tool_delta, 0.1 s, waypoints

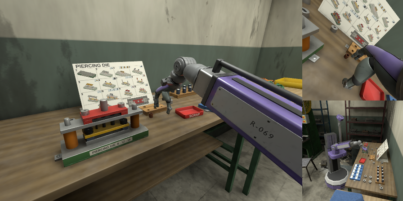R 51 251 620, 0 100 0, -56 0 83, 75, tips 15 2 122, 24 92 122, 6 93 122, -9 31 78, -18 32 70. Base. Camera 323, 0 33 95, 100 0 0

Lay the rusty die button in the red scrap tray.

R502504501500500500498t500500500i500495500m500498500r500500499l501499499 B500500500
